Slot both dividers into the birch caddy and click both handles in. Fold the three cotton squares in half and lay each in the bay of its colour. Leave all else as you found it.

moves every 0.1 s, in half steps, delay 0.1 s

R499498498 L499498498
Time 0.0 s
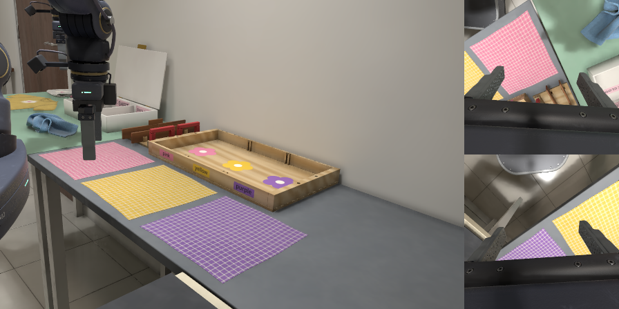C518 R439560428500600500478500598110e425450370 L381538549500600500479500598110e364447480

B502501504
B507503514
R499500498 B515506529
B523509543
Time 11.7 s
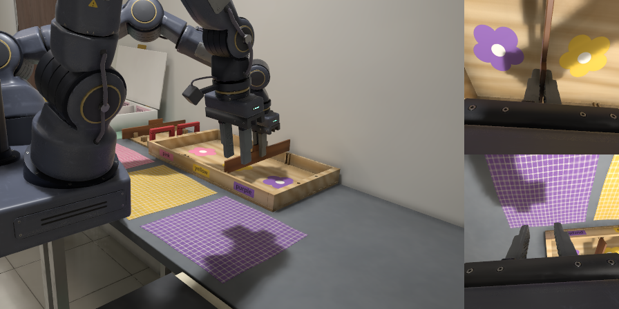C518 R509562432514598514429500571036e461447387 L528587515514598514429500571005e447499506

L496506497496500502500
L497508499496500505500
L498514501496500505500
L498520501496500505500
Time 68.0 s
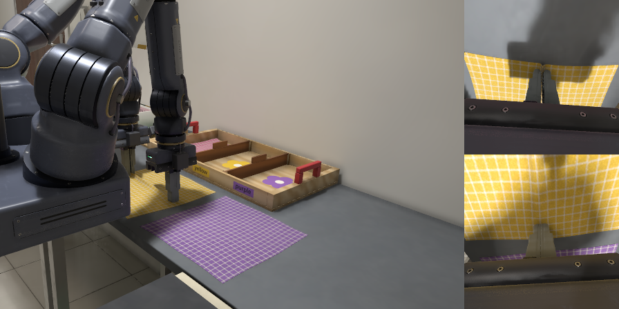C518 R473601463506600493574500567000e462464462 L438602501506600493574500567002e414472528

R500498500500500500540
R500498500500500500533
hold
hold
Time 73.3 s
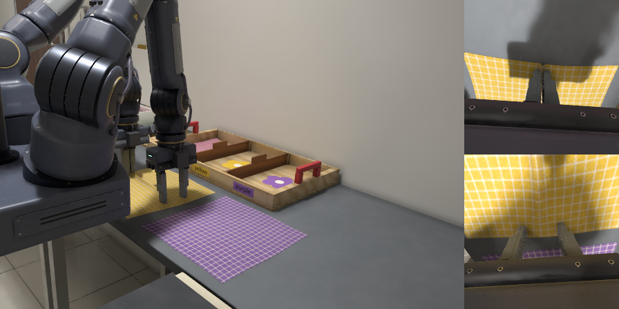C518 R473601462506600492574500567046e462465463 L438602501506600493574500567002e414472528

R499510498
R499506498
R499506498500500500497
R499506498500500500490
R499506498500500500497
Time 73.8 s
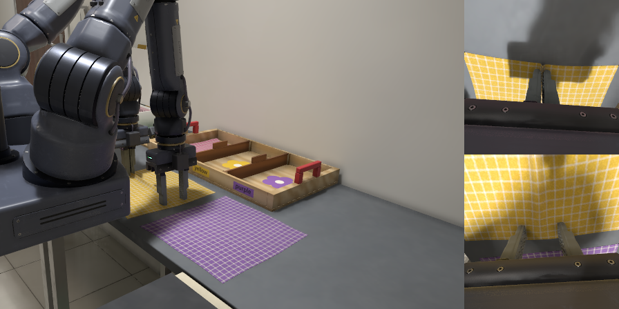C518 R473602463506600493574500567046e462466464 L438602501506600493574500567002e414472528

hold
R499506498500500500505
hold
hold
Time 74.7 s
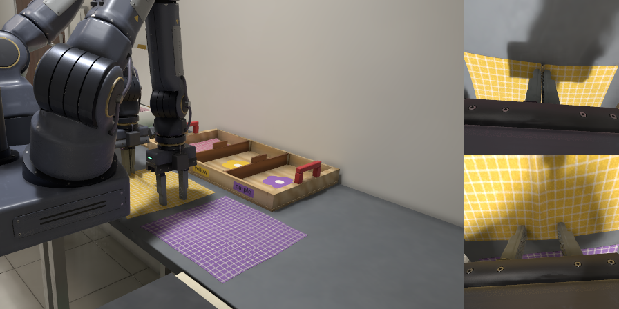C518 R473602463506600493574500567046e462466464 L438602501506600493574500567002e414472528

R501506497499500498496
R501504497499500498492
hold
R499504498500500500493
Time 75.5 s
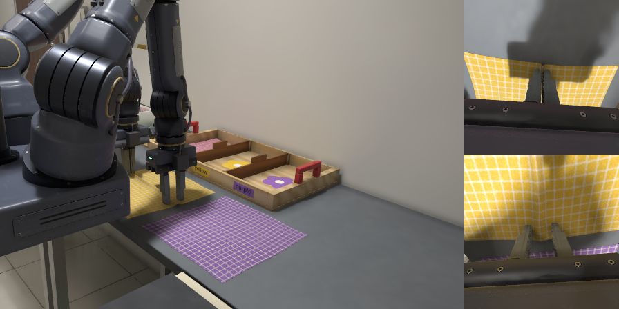C518 R474602462506600493574500567029e462466464 L438602501506600493574500567002e414472528

hold
R500506500500500500495
hold
R499506498500500500496
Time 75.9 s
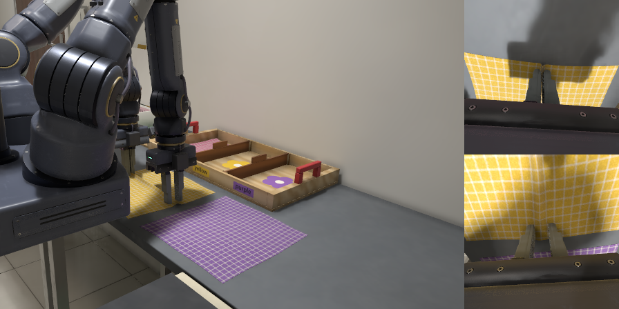C518 R473602463506600493574500567020e462466464 L438602501506600493574500567002e414472528

R501506497
R501506497500500500496
hold
R499506498500500500497
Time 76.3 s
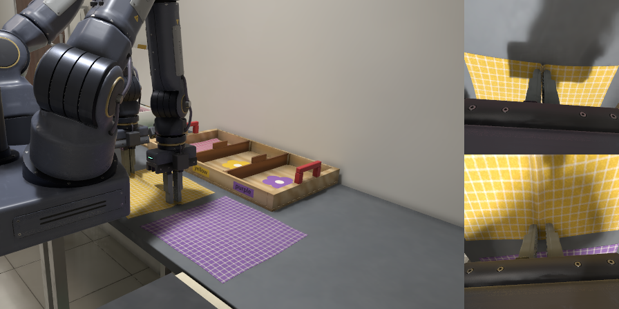C518 R474602462506600493574500567012e462466463 L438602501506600493574500567002e414472528

hold
R499506498499500498495
hold
hold
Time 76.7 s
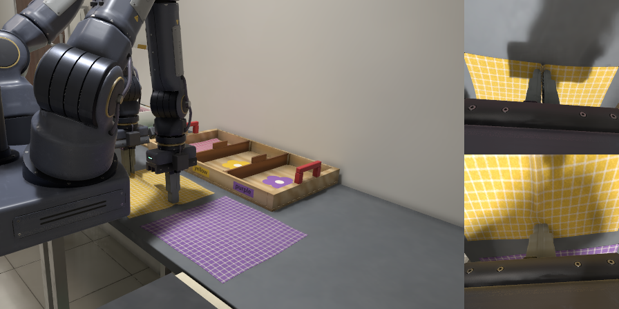C518 R473602462506600493574500567000e462466464 L438602501506600493574500567002e414472528

hold
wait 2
R499496498
R499488498500500500540
R499486498500500500540
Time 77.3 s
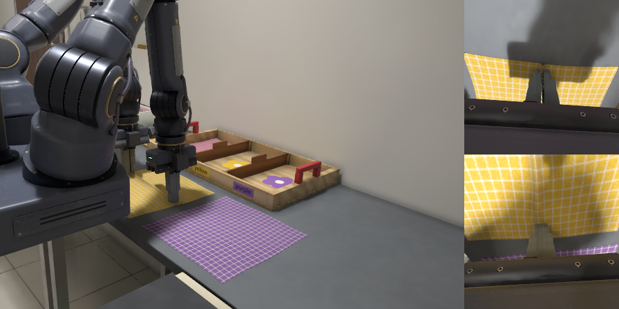C518 R473602462506600492574500567000e461465463 L438602501506600493574500567002e414472528

R499492498500500500540
R498498501500500500540
R498500501500500500528
hold
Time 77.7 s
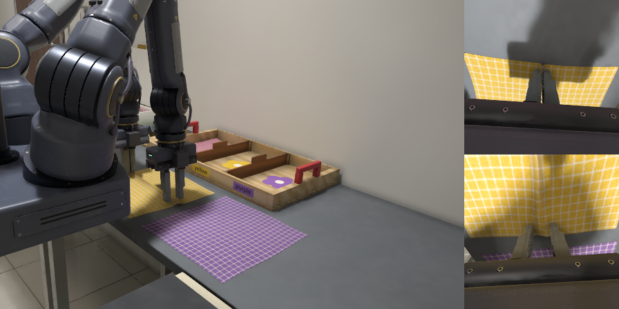C518 R473600462506600492574501567032e461464462 L438602501506600493574500567002e414472528

hold
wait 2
R500504500
R500510500
R499512498
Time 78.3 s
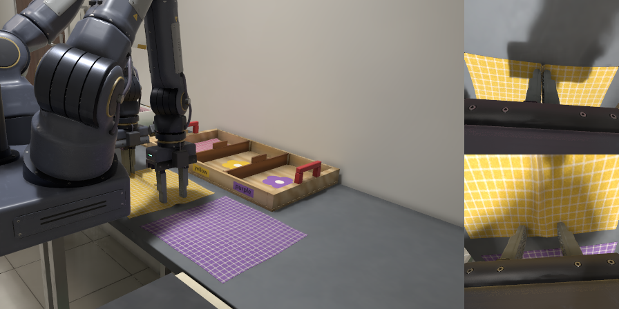C518 R473601463506599492574501567046e461465463 L438602501506600493574500567002e414472528

R499510498
hold
R499506498500500500500
hold
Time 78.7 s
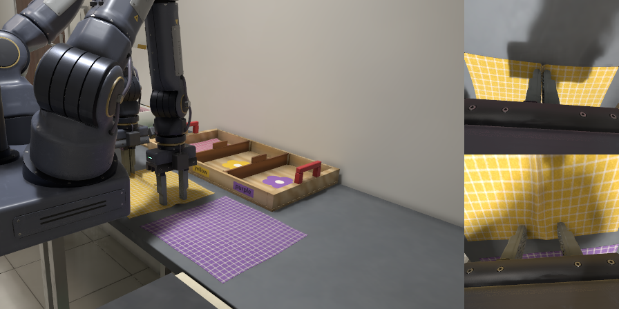C518 R473602463506600493574500567046e462466464 L438602501506600493574500567002e414472528

hold
hold
hold
hold
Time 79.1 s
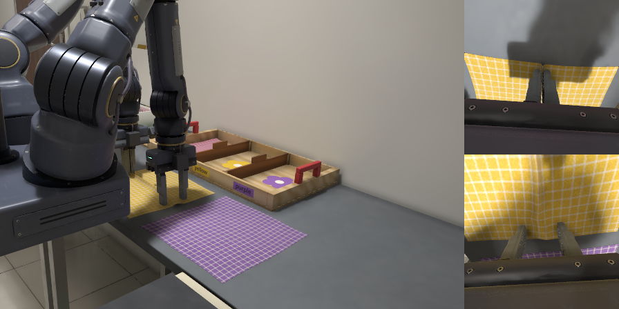C518 R473602463506600493574500567046e462466464 L438602501506600493574500567002e414472528

R501506497
hold
hold
hold
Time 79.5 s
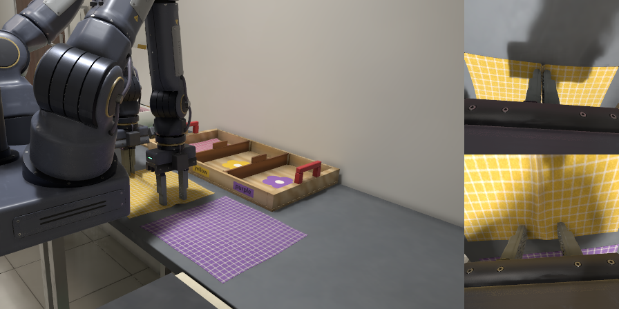C518 R473602463506600493574500567046e462466464 L438602501506600493574500567002e414472528

hold
hold
hold
hold
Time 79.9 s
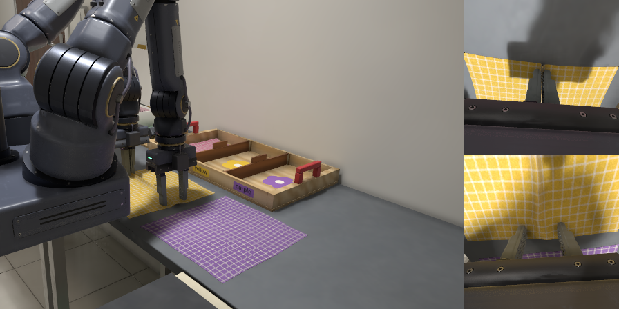C518 R473602463506600493574500567046e462466464 L438602501506600493574500567002e414472528

hold
hold
hold
R499496498
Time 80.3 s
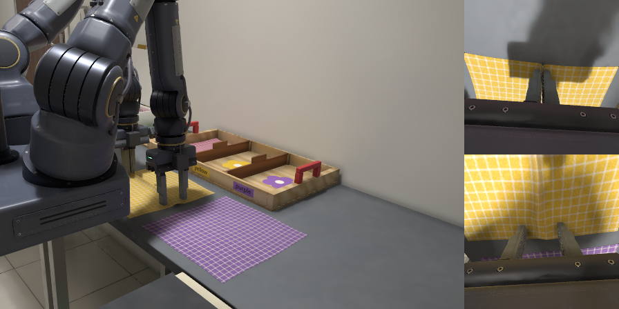C518 R473602463506600493574500567046e462466464 L438602501506600493574500567002e414472528

R497488499
R490490508
R485494515
R487504514
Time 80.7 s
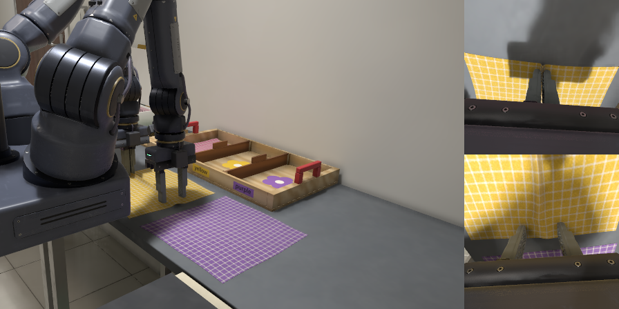C518 R472600464506600493574500567046e459464463 L438602501506600493574500567002e414472528

R494510506
R498510501
R500508500
hold
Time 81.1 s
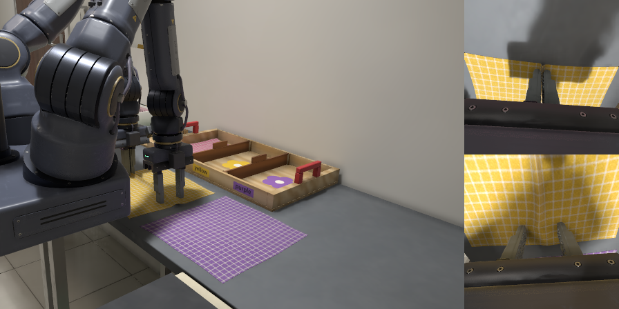C518 R471602465506600493574500567046e459466465 L438602501506600493574500567002e414472528

R499504498500500500490
R499504498500500500490
R499504498500500500490
hold
hold
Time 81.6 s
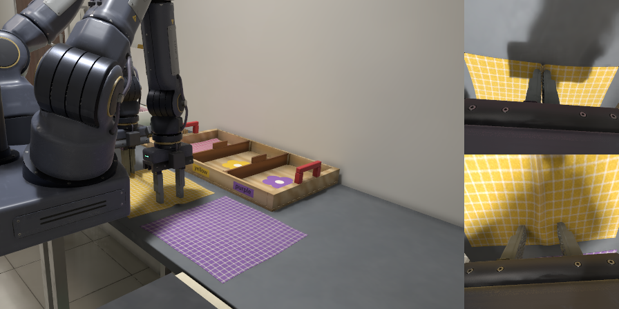C518 R471602465507600493574500567046e459466465 L438602501506600493574500567002e414472528

R499504498500500500490
hold
hold
hold
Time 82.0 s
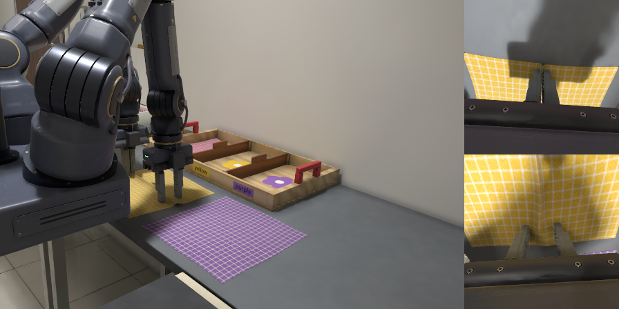C518 R471602465506600493574500567030e459466465 L438602501506600493574500567002e414472528

R501504497500500500508
hold
hold
R499504498499500498492
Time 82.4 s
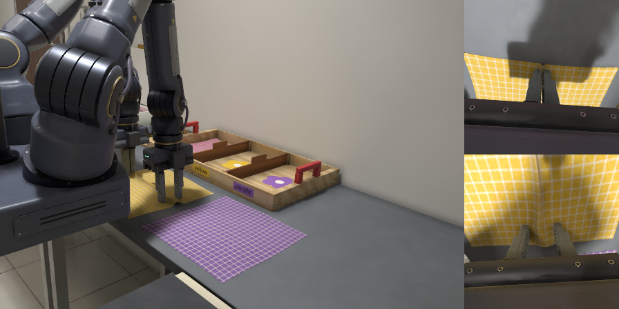C518 R471602465506600493574500567038e460466465 L438602501506600493574500567002e414472528

R500504500499500498490
R500504500500500500490
R500504500500500500490
hold
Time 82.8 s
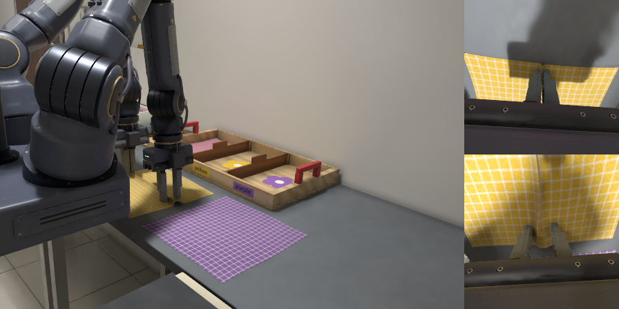C518 R471602465506600493574500567028e459466465 L438602501506600493574500567002e414472528

R499504498500500500493
hold
hold
R499504498500500500504
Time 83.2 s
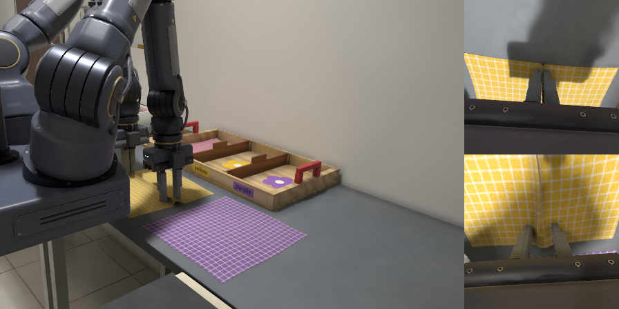C518 R471602465506600493574500567028e459466465 L438602501506600493574500567002e414472528

hold
hold
hold
hold
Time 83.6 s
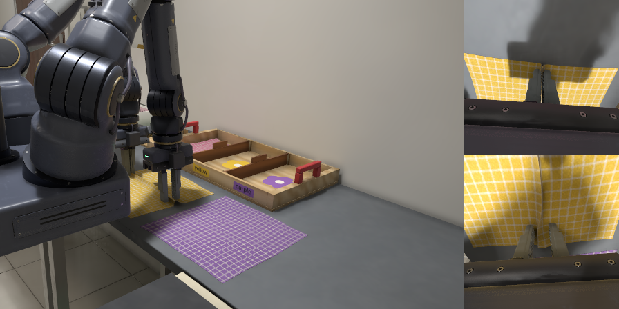C518 R471602465506600493574500567022e459466465 L438602501506600493574500567002e414472528

hold
hold
hold
hold
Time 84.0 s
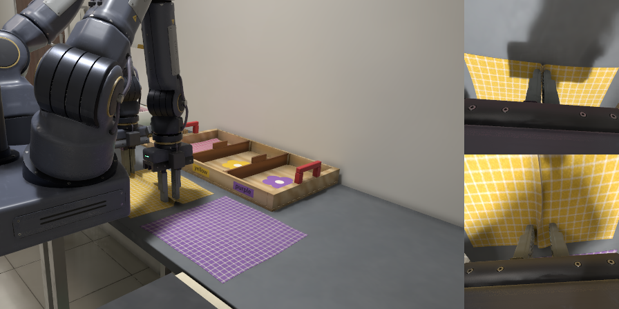C518 R471602465506600493574500567022e459466465 L438602501506600493574500567002e414472528

hold
R502504499500500500494
R501504497500500500490
hold
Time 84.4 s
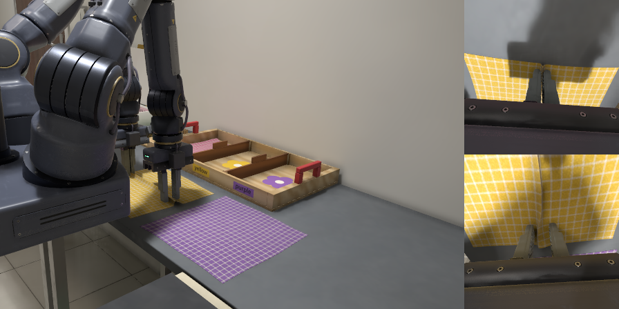C518 R471602465506600493574500567022e460466464 L438602501506600493574500567002e414472528

R500504500499500498490
R500504500499500498496
R499504498500500500494
R499504498500500500494
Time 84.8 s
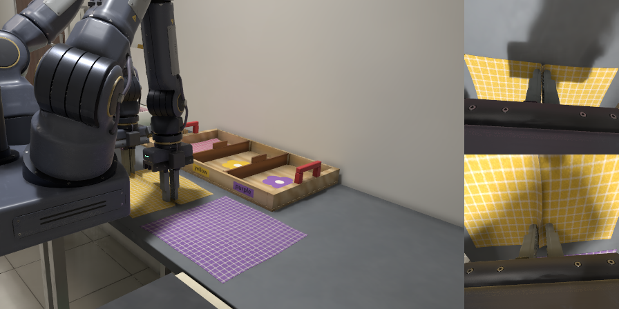C518 R471602465506600493574500567012e459466465 L438602501506600493574500567002e414472528

R500504500
hold
R499504498500500500495
hold
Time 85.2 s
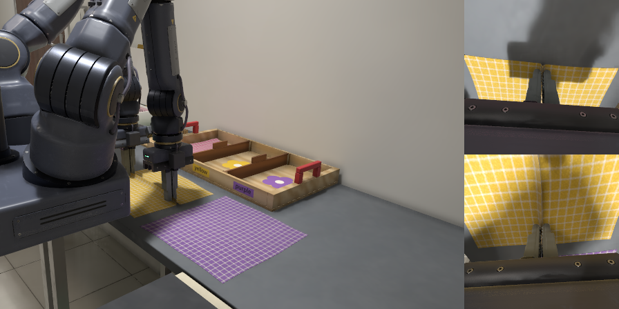C518 R471602465506600493574500567002e459466465 L438602501506600493574500567002e414472528

hold
R500504500
hold
hold
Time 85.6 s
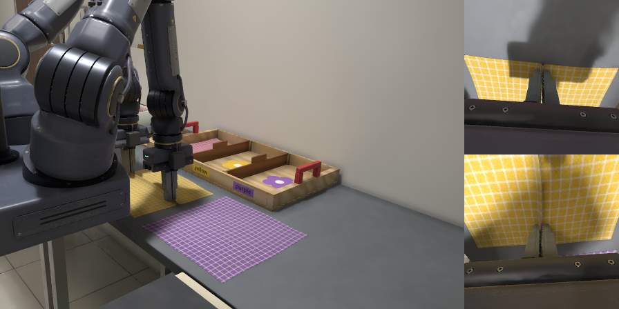C518 R471602465506600492574500567002e459466465 L438602501506600493574500567002e414472528

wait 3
R499504498
R499506498
R499510498
hold
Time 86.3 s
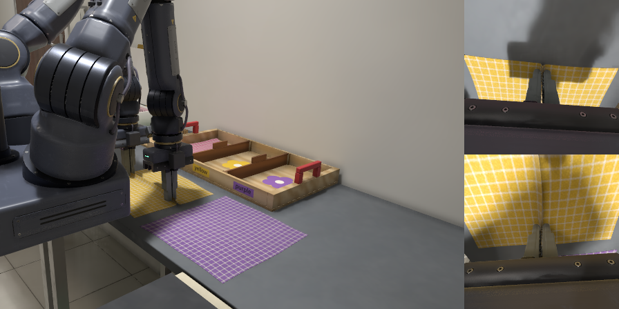C518 R471602465506600493574500567002e459466465 L438602501506600493574500567002e414472528

hold
hold
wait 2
R499494498 L500488500
R499476498e498478476 L502470499
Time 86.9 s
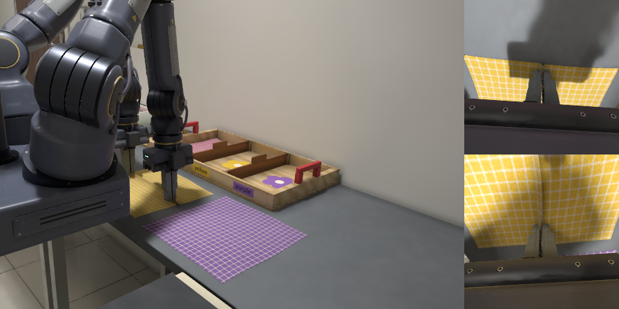C518 R471602465506600493574500567002e459466465 L438602501506600493574500567002e414472528

R498456496e495462457 L502452499499498498500
R495440496e489450442 L501438497
R498424496e483442423 L499424498
R500414500e481440408 L499414498
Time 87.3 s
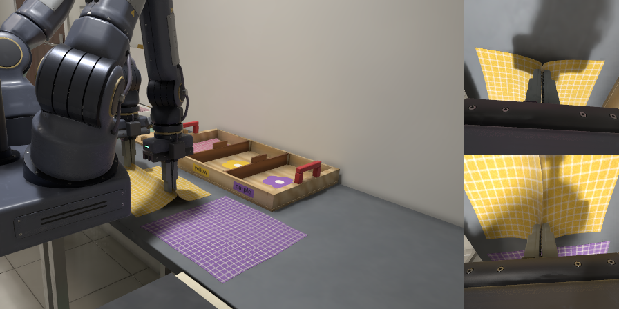C518 R471593465506600493574500567002e457456453 L438592502507599493574500568002e400465530

R499408498e481444399 L499408498
R499410498e484454399 L499410498
R499420498e490466412 L499422498
R499438498 L499440498
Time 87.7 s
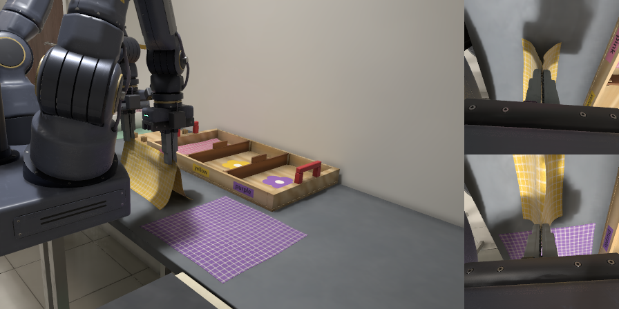C518 R471576465506600493574500567002e454448436 L438575502507599493574500568002e387459528

R499464498 L501464497
hold
R500500500 L500498500
hold
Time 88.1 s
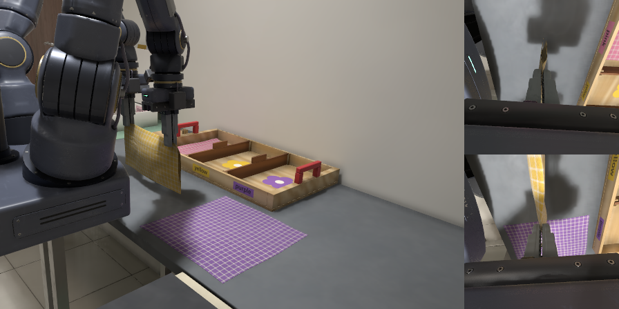C518 R471568465506599492574500567002e453445427 L438567501507599492574500568002e380456526

R499500498
hold
hold
R499498498
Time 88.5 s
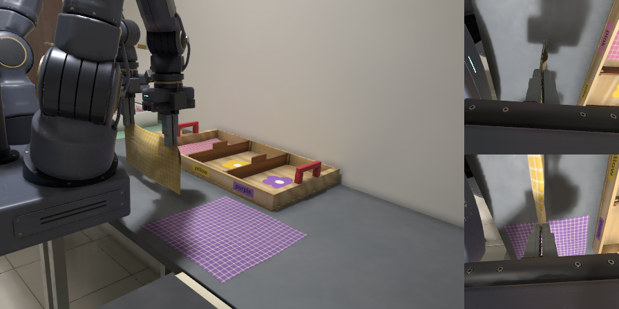C518 R471568465507599492574500567002e453445427 L438567502507599493574500568002e380456526

R499494498
hold
hold
hold
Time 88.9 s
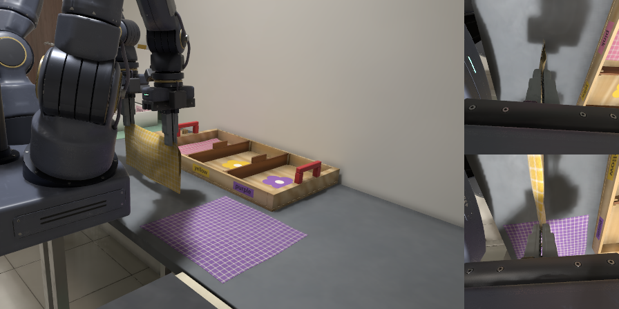C518 R471567465506599492574500567002e453445426 L438567502507599493574500568002e380456526

hold
R513492516501490497500 L504492503501492497500
R530482534501480497500 L509482509500482496500
R548474554500470496500 L515472515501470493500
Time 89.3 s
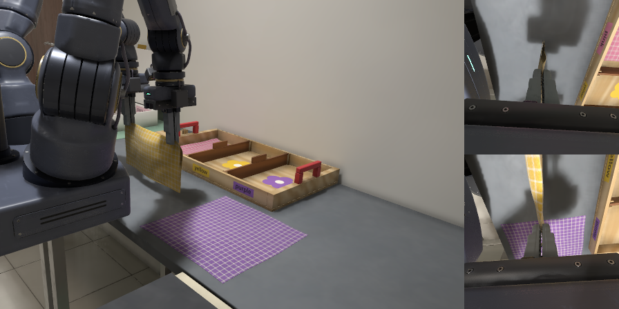C518 R473566467508599493571499570002e454445427 L439566502508599493571499570002e380456525

R555470563500464496500 L516468516501464493500
R559466570499462494500 L519466517500462491500
R558466573501460493500 L520468516500460491500
R557472576501460493500 L525474516500460491500
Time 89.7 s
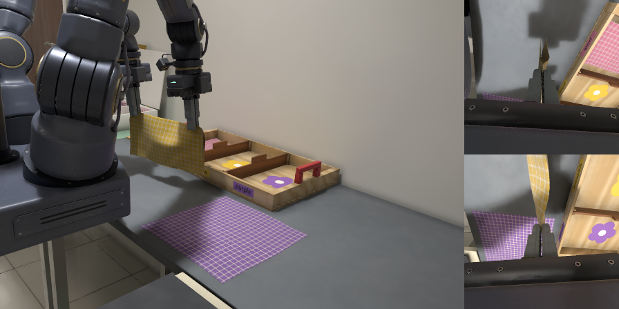C518 R486559482513599495548498587002e458447432 L443559506516599496548495588002e374452520

R553482576502460495500 L527482512500460491500
R551490577502460495500 L529490511500462491500
R548494576502460495500 L529494511500462491500
R547496577501460493500 L532496512500460491500
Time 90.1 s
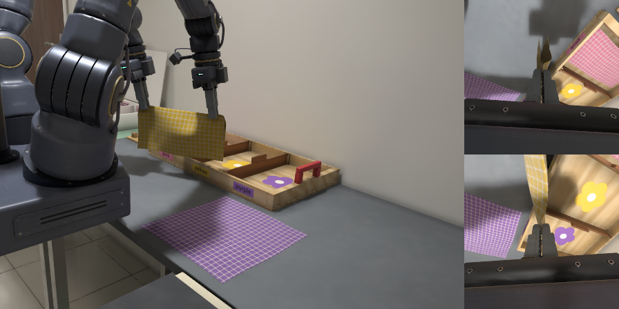C518 R495557496517599499525496597002e461450438 L448557509522598500525494597002e374451519

R546498580501460493500 L536496512500460491500
R540498578502460495500 L538498511500462491500
R539498579502460495500 L540498510501460490500
R538498577501460493500 L542500509501460490500
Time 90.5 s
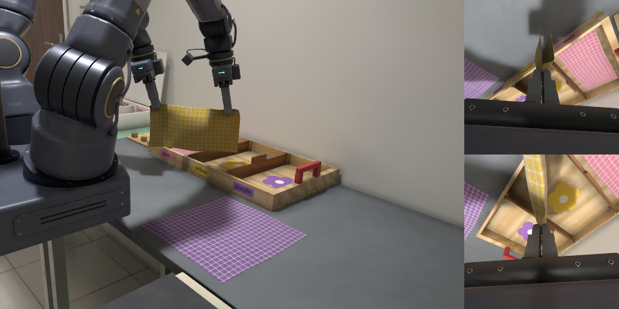C518 R505556515520598505493496600002e468458450 L457556512527596508493493600002e381451517

R536500578501460493500 L546500509500460491500
R533502578502460495500 L548500513500460491500
R531504577502460495500 L549502514500460491500e547508495
R528504576502460495500 L552504512501460490500e553510494
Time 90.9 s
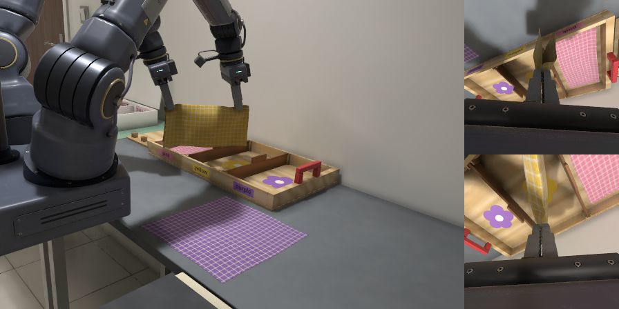C518 R513557531522597511466497594002e474466458 L467557515530594516466495594002e390452515

R525506575501460493500 L553508514500460491500e558512489
R522506574501460493500 L556508515500460491500e559514483
R520510574499460494500 L557510517500460491500
R513518570500464496500 L549516519501464490500
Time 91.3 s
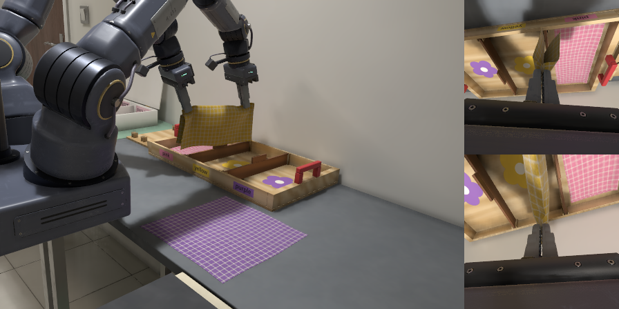C518 R517559547522596517441499581002e478477467 L478559518529592524441498581002e401454512

R507530562502470495500 L538528520501470493500
R494544547503482496500 L513544520500482496500
R487556530502492499500 L496556518501492497500
R499560503 L498560501
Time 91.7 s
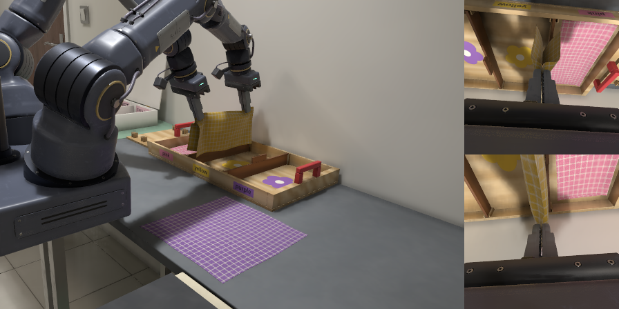C518 R517567557521596520430500571002e480489474 L483567523529591529430500571002e410458510

R517558481 L516558480
R533552464 L531552465
R535548460 L535548460500500500500
R537546459 L535546460
